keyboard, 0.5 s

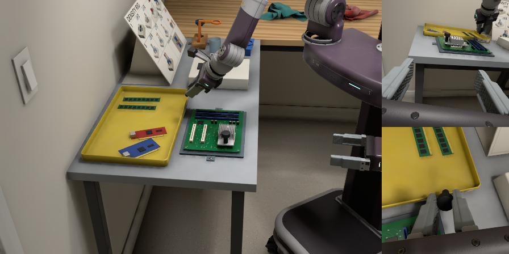R -19 725 1311, -54 74 40, 25 -31 92, 24. L 369 735 976, -95 7 31, 32 2 95, 94. Base. Camera 1609, -2 55 83, 100 3 0

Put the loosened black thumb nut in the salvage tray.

R> a48 f20 w60 k13 j15 x24 L> w1
